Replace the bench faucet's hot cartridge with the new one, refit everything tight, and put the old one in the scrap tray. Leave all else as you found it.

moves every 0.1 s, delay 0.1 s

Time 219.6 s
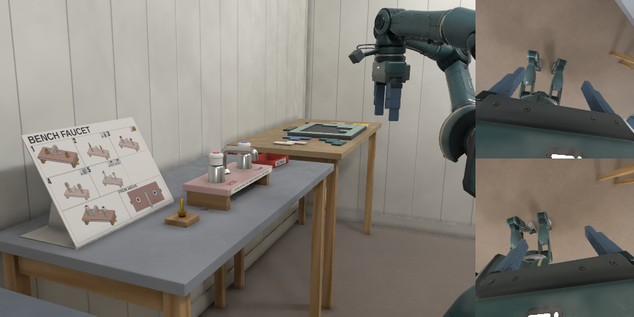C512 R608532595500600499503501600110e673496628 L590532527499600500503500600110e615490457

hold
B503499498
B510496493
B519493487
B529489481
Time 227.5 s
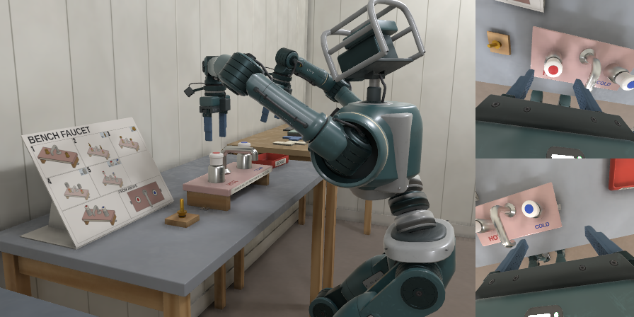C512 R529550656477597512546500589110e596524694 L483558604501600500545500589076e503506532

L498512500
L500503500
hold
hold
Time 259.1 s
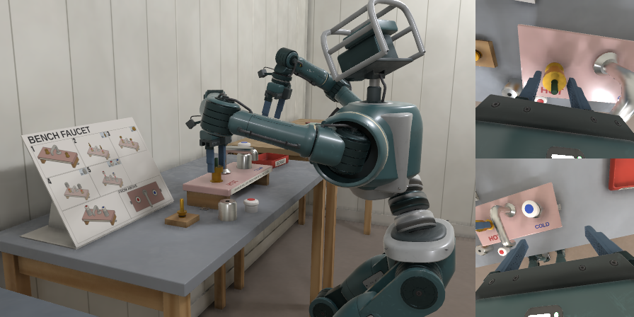C512 R529550656477597512546500589110e596524694 L484582603500600500560500580050e491532528

L500501500500509500460e500499501
L500500500500468500460
L501499500500449500460
L500499500500445500500
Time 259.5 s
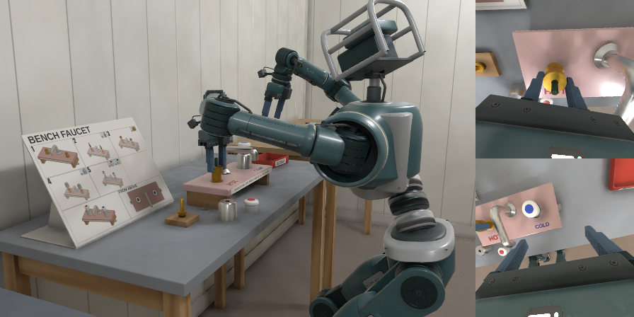C512 R529549656477597512546500589110e596524694 L484582603500600500556500583041e491532528

L500499500499445500500e503491500
L500499500499445500500
L500499500499444500500
L500499500499443500500
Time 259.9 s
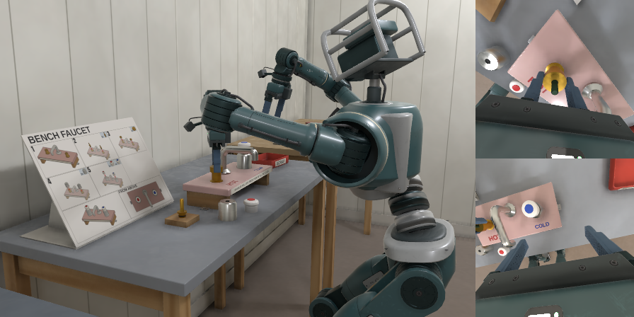C512 R529549656477597512546500589110e596524694 L484582603500600501476499597041e491529528

L501498500499445500500e503490501
L500498500499444500500
L500498500499444499500
L500498500500444499500
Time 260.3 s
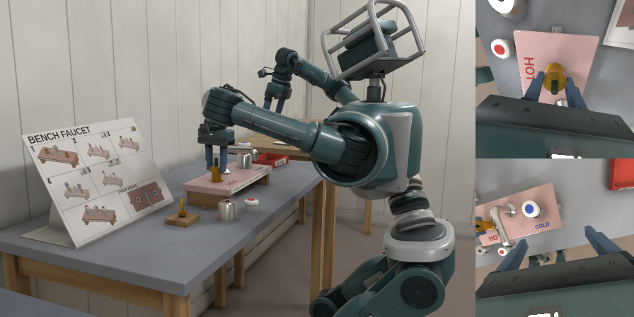C512 R529549656477597512546500589110e596524694 L484582603499600500412499548041e492526528

L500498500500444500500e505488501
L500498500500445500500
L500498500500445499500
L500498500500445500500
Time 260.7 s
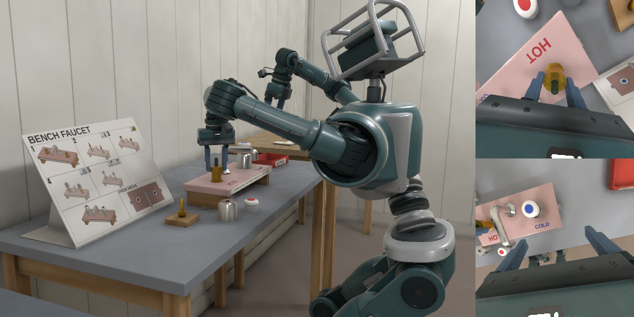C512 R529550656477597512546500589110e596524694 L484582603499600500406500466041e494522529

L500498500500445500500
L500498500500445500500e506487503
L500498500500445500500
L500498500500444500500
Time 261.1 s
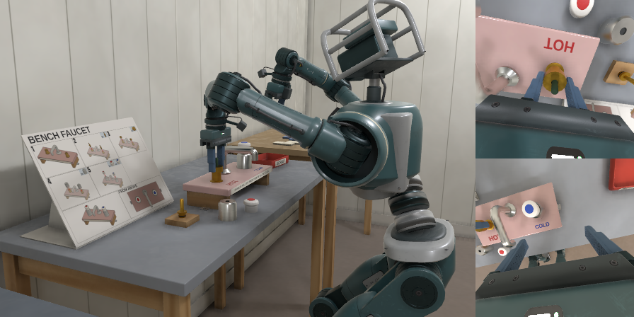C512 R529549656477597512545500589110e596524694 L484581603500600500461500408041e496517529

L500498500500445500500
L500498500500445500500
L500497500499445500500e509487505
L500497500499445500500
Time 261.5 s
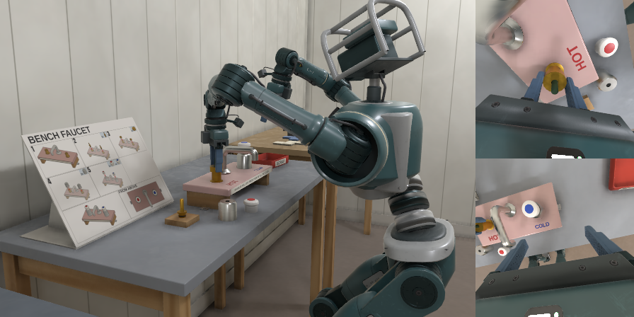C512 R529550656477597512546500589110e596524694 L484581603500600500543500410041e499513531

L500497500500445500500
L500497500500448500500
L500498500500468499500
L500501499500489499500
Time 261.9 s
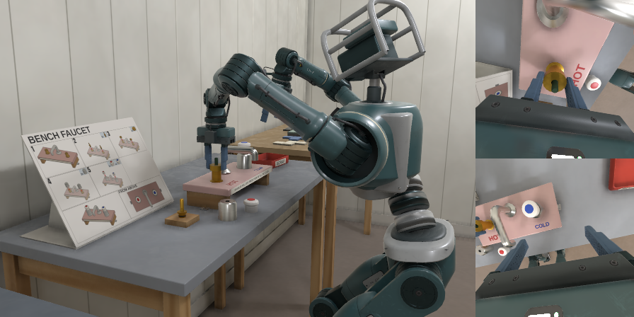C512 R529549656477597512546500589110e596524694 L484580603500600500594500465041e502507533

hold
hold
L500489500
L500477500
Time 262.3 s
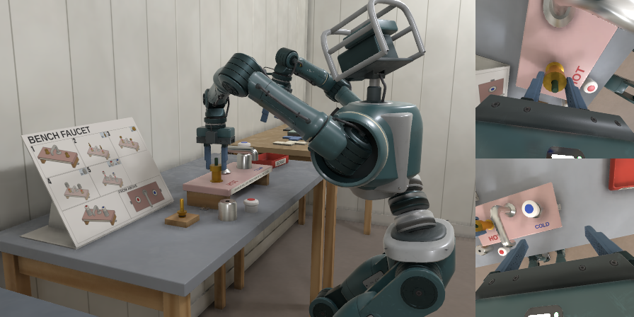C512 R529549656477597512546500589110e596524694 L484580603500600500595500468041e503507533

L500470500e509488500
L500469499
L501474492499501500500
L501482482499502500500
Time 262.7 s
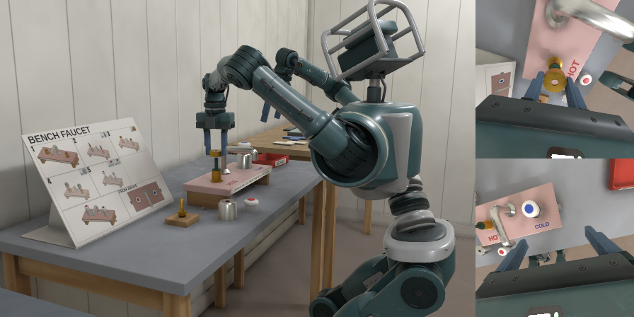C512 R529550656477597512546500589110e596524694 L484568602500600500595500468041e506503532

L501496468500504500500
L501507457500506500500
L501512451500507500500
L501513450500507500500
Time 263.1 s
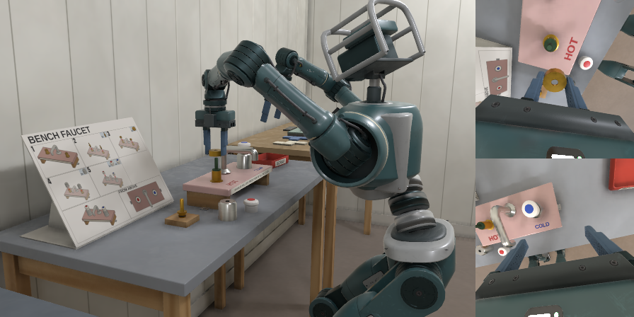C512 R529549656477597512546500589110e596524694 L484567587500600500592500461041e506500519

L502514449500507499500e499513449
L502514449499507499500e498522448
L501516450499508500500e498531449
L501521454500508500500e501533453
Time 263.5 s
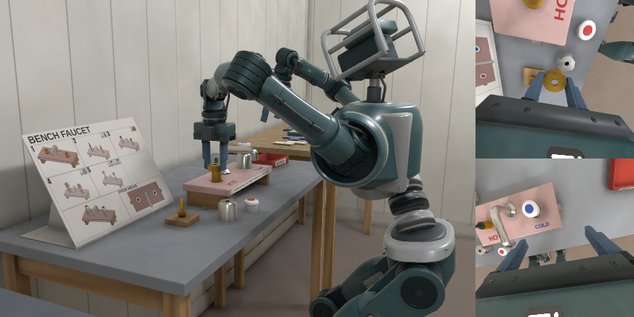C512 R529550656477597512545500589110e596524694 L485573565500600500587500451041e506506496

L501530460500506500500e501536460
L501538468499503500500e500534470
L501545482e495532484
L500547494e492526495
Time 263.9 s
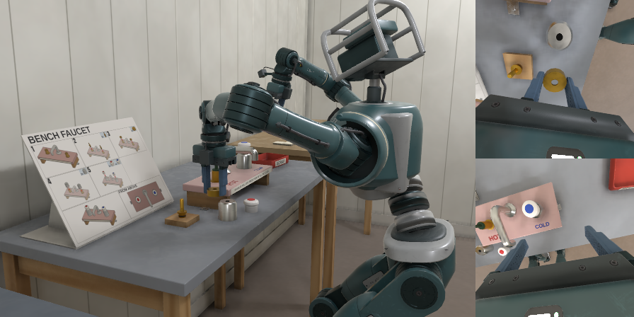C512 R529549656477597512545500589110e596524694 L485588549500600500584500445041e506522478

L500540499500500500500
L501530500
L501522500e495515500
L500517500
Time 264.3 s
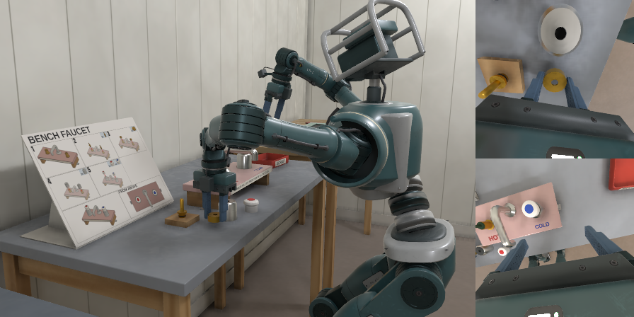C512 R529549656477597512546500589110e596524694 L486604548500600500583500445041e503530478

L499509500
L500502500
hold
hold
L500500500500500500519
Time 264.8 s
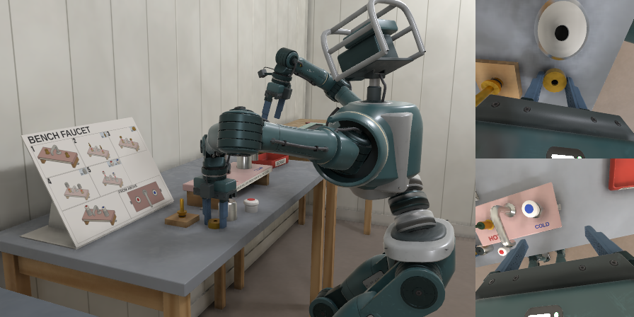C512 R529550656477597512546500589110e596524694 L485607548500600500584500445041e502534477

hold
hold
L500500500
R499500499500500500460 L500498500
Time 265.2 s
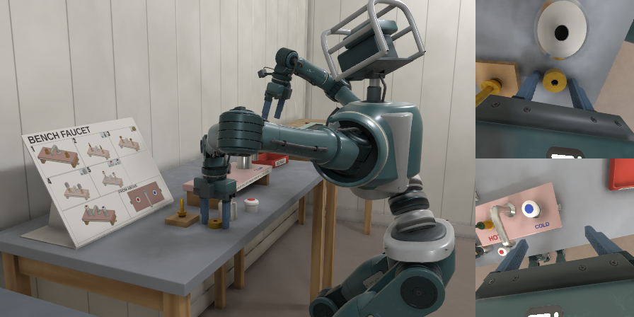C512 R529549656477597512546500589110e596524694 L485607548500600500584500445060e502534477

R493501492500500500460 L500489500
R486502483500500500460 L500478500
R478503474500500500460 L499466500
R472503468500500500460 L497457501
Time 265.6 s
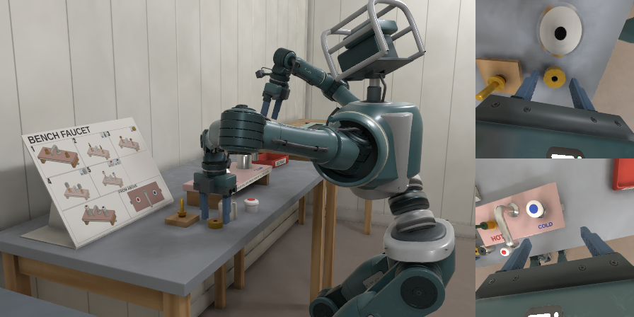C512 R526550652477597512545500589090e592523692 L485602548500600500584500445060e503532477

R468503465500499500460 L490458504
R468503464500499500463 L481464508
R468504464e467491473 L469477512e493486520
R468505463 L461488516
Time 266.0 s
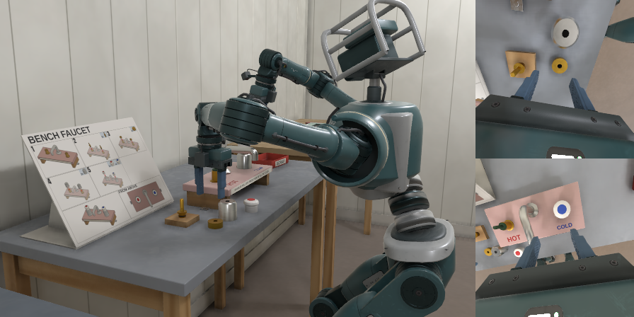C512 R513551637478597512545499589054e575519683 L481585550500600500584500445060e504527478

R468504464 L461498515
R467504464499499501500 L467503513
R468504463 L478508509
R469504464 L488511505
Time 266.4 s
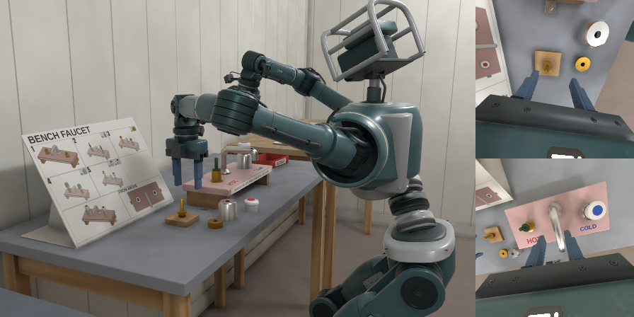C512 R499553621477597512545500590035e561517669 L465582556501600500584499445060e499525489

R471505466 L495509501
R475507472
R482513480
R489518488
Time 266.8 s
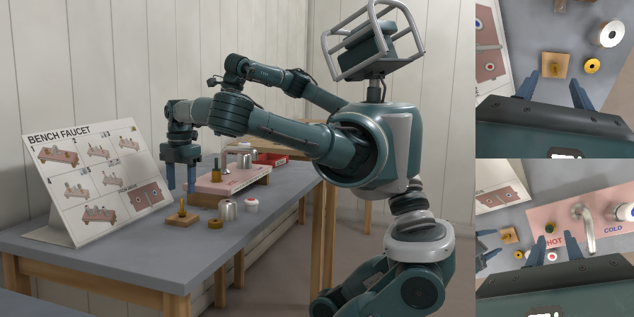C512 R486556607477597511544500590035e550518654 L462585557500600500584500445060e497526491

R495520495
R498518498
R500511500
hold
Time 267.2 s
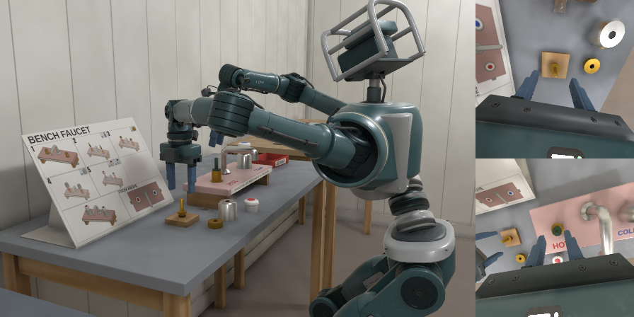C512 R483564603477597511544500590035e547522651 L462585557500600500584500445060e497526491

R500500500
hold
R500501500 L500502500500500500475
R502508500 L500508499
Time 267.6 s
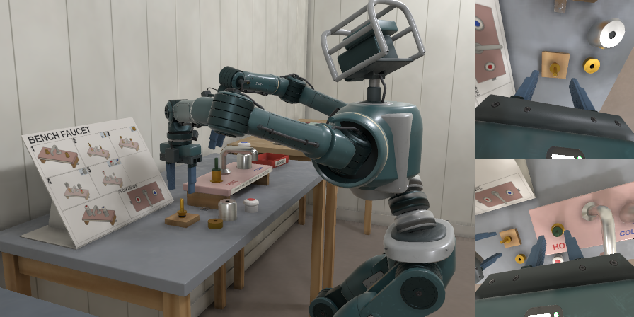C512 R483565603476597511544500590035e547522652 L462585557500600500584500445060e497526491

R503516499 L500515498
R502521499 L500520498
R502522500 L501522499
R501520500 L501519499
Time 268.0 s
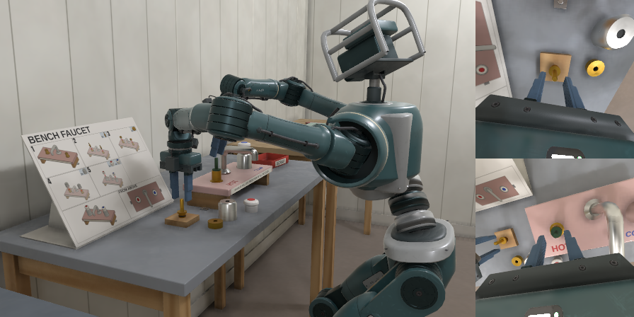C512 R484572603476597511544500590035e547525653 L462592557500600500584500445035e497528491

R500516500500500500465 L500515500500500500465
R500509500 L500509500
R500504500 L500504500
R500501500 L500501500
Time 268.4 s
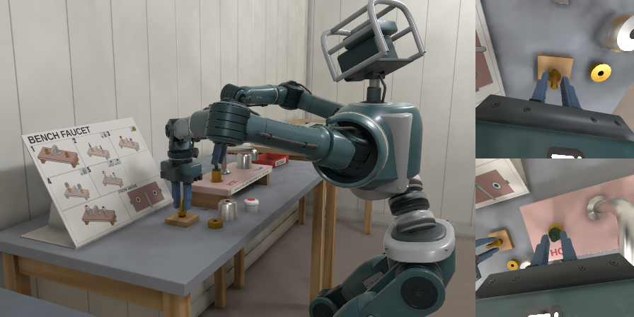C512 R484578603476597511544500590018e546528654 L462598557500600500584500445021e496531491

hold
hold
hold
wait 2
R500493500 L500494500
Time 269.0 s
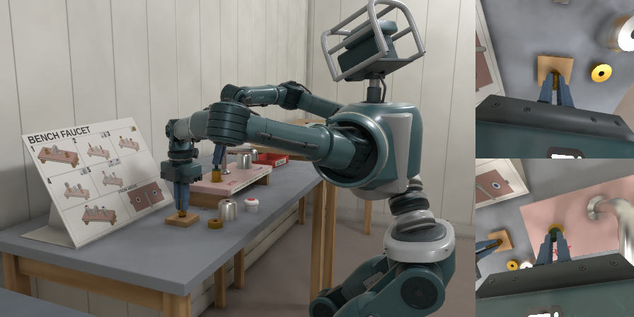C512 R484578603476597511544500590009e546528654 L462598557500600500584500445010e496531491

R500485500 L500489500
R500478500 L500485500
R501476499 L501484500e502491501
R501473499 L501483500
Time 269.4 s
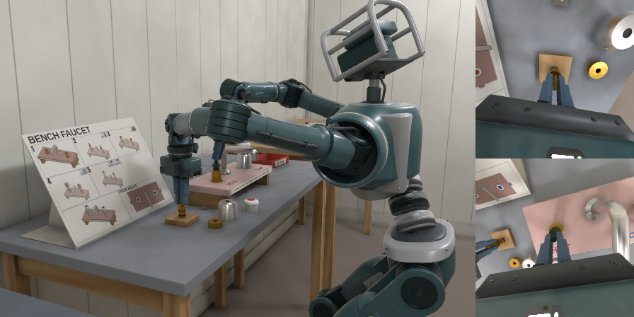C512 R484573603477597511544500590009e547526654 L462593557500600500584500445010e496530491

R501473499 L500480500
R501476500 L499475500
R500476501 L499471500
R500477500 L500469500
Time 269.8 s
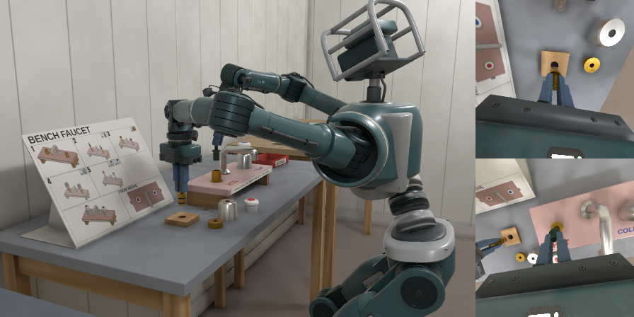C512 R484561603476597511544500590009e548521652 L462584557500600500584500445010e498526491

R500480499 L500470500
R500490500 L500477500
R500497501 L500482501
L500490501
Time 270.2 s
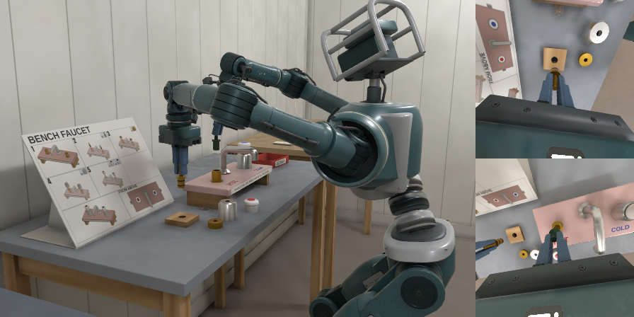C512 R484555603476597511544500590009e548517650 L462572557500600500584500445010e499522491

R500500500
hold
hold
R504494510
R508488522 L501499500
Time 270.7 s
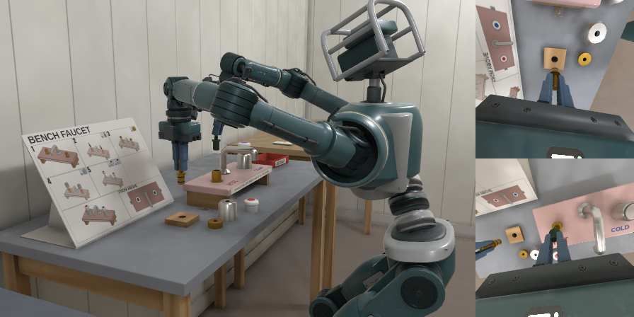C512 R484555603476597511544500590009e549518650 L462571557500600500584500445010e499521492

R512485535500501500500e517494527 L503490504
R516486543500503500500e521495532 L505482510
R518490549500506500500e524498535 L508481519500501500500
R518496551500508499500e525501533 L512486525500502500500
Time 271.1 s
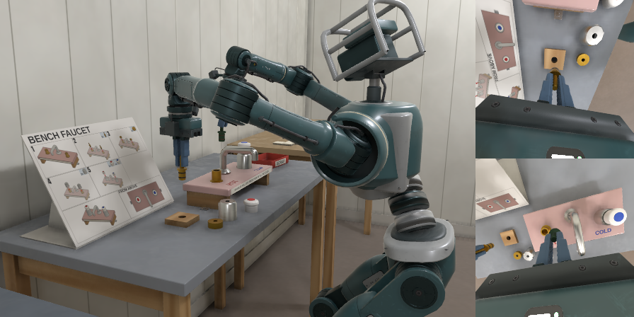C512 R489549617476596512546501589009e555515661 L463567559500600500584500445010e499519493

R518499552500510499500e526503532 L513491528500502500500
R518500551500510500500e527505530 L514494529500502500500
R518501551501510500500e527506528 L514496530500502500500
R518503551501510500500e527508526 L514497530
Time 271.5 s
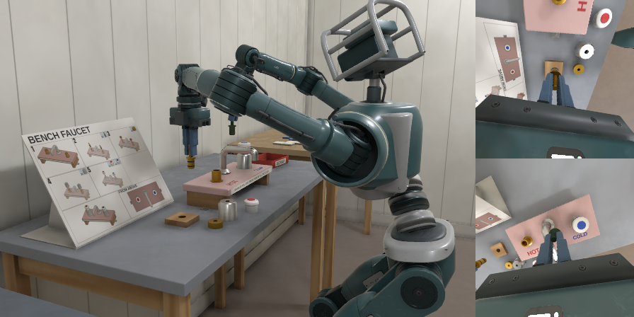C512 R497548639478597514558501582009e567517675 L469562570500600500582500443010e499515502

R518505550500509500500e528510525 L514498530500501500500
R518507550500509499500e529511523 L514498530500502500500
R518509551500508499500e529511521 L514497530
R517511550500506500500e528512519 L514497529501502500500
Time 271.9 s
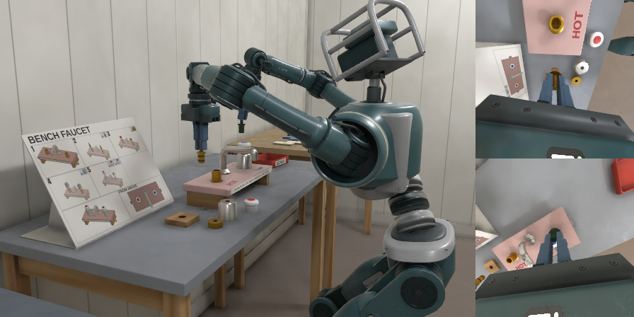C512 R505550662481597517569501573009e579521686 L475561584500600499581500441010e498513513

R518513550500505500500e528513517 L514498530
R517514548501505500500e528515515 L514498530500501500500
R517516548501506500500e526515513 L513502527500501500500
R517517548500506500500e524514511 L510507521500502500500
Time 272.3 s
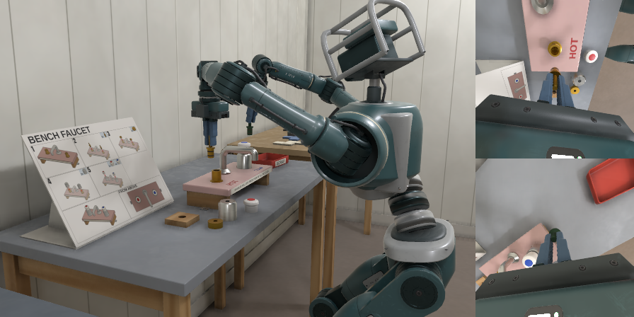C512 R513556684483597519575500567009e591527694 L481560597500600500579500439010e499511524

R517517548500505500500e523513509 L506515513
R517517548500505500500e521512507 L502522505
R517517548501505500500e519512506 L500521500
R517517548501505500500e517511505 L500516499
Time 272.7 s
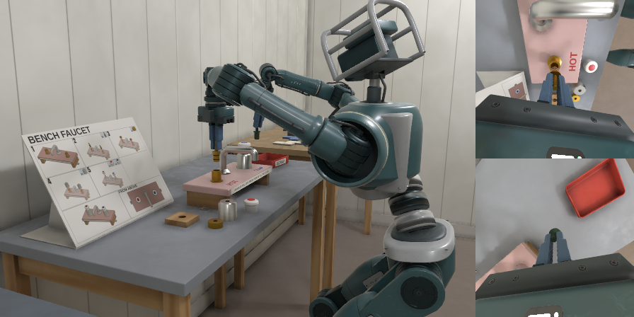C512 R521563705484597520580501560009e601533698 L484566603500600500578500438010e498513530

R517517547500505500500e513511504 L500509500
R517517547500506500500e510510503 L500503500
R516517546500505500500e507508502
R515516544501505500500e505505501
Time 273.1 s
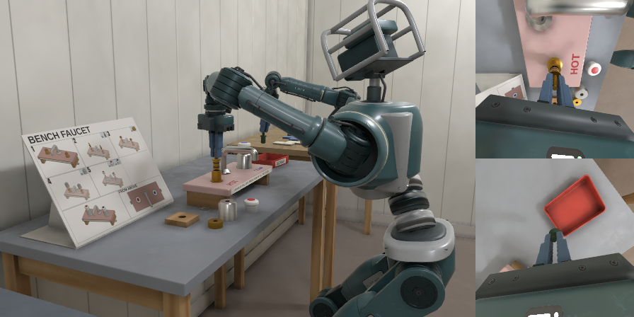C512 R528571726486597521584501554009e607537699 L484571603500600500578500438010e497515529

R512512533501504500500e502504501
R508507522e502503500
R504503511500501500500e500501500
R501501503
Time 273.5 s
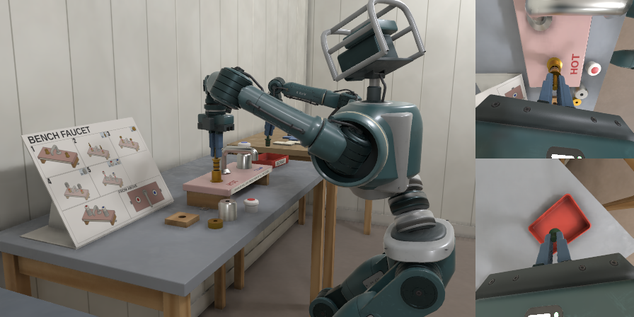C512 R534577741487597522587500549009e609539700 L484571603500600500578500438010e497515529

R500500500
hold
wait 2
L500501500
L500503500
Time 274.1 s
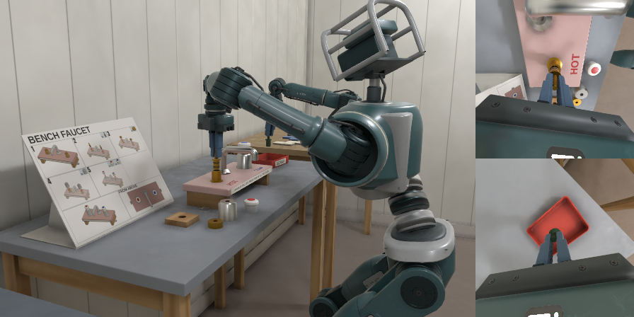C512 R534577742487597522587500549009e609539700 L484571603500600500578500438010e497515529

L500505500
L500505500
L500505500
L500505500
